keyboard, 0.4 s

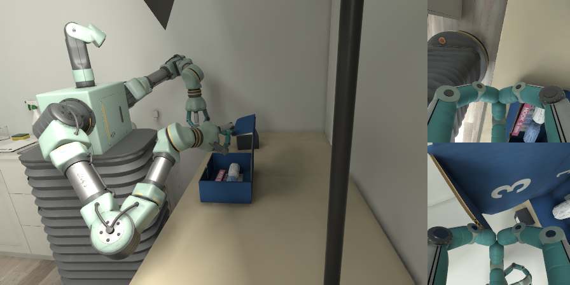R 28 271 870, 67 22 71, -65 65 40, 4, tips 0 -12 131, 8 2 131, -9 2 132. L -97 324 1155, 0 100 0, 87 0 50, 0, tips 0 8 133, 7 -3 134, -6 -4 134. Base. Camera 1273, -3 32 95, 100 9 0

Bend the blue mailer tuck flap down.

R> z4 thumb 0 -1 0 index -1 2 0 middle 0 2 0
